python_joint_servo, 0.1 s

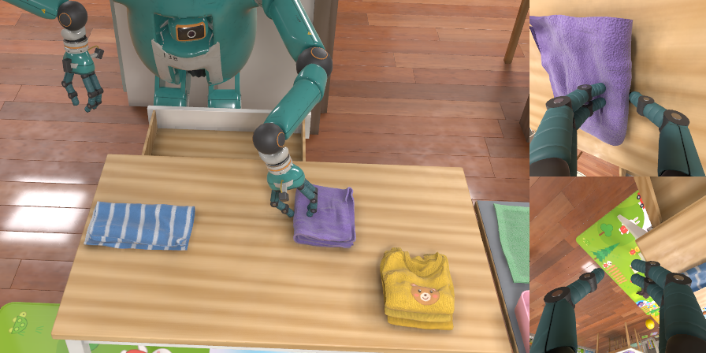R joints 119 91 -91 139 89 -74 14, 399 -241 919, 20 0 -98, 49 87 10, 37, tips 0 -28 146, 12 27 147, -12 26 147. L joints 89 46 -56 56 -124 96 -68, 652 336 805, 3 35 -94, -7 -93 -35, 32, tips 0 25 146, 12 -24 147, -12 -25 147. Torso joints 410. Base. Camera 1812 270 1993, -73 -1 -68, -4 100 2
right.servo_j([2.074, 1.593, -1.582, 2.420, 1.553, -1.291, 0.241])
right.gripper.move(0.037)
right.move_thumb(0.000, -0.028, 0.146)
right.move_index(0.012, 0.027, 0.147)
right.move_middle(-0.012, 0.026, 0.147)
left.servo_j([1.557, 0.806, -0.981, 0.971, -2.159, 1.680, -1.195])
left.gripper.move(0.032)
left.move_thumb(0.000, 0.025, 0.146)
left.move_index(0.012, -0.024, 0.147)
left.move_middle(-0.012, -0.025, 0.147)
torso.move(0.410)
base.move(0.000, 0.000, 0.000)

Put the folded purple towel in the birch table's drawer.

right.servo_j([2.075, 1.592, -1.582, 2.419, 1.554, -1.292, 0.241])
right.gripper.move(0.038)
right.move_index(0.012, 0.027, 0.146)
right.move_middle(-0.012, 0.027, 0.146)
left.servo_j([1.561, 0.799, -1.005, 0.970, -2.184, 1.684, -1.185])
left.gripper.move(0.023)
left.move_thumb(0.000, 0.020, 0.146)
left.move_index(0.012, -0.019, 0.147)
left.move_middle(-0.012, -0.020, 0.147)
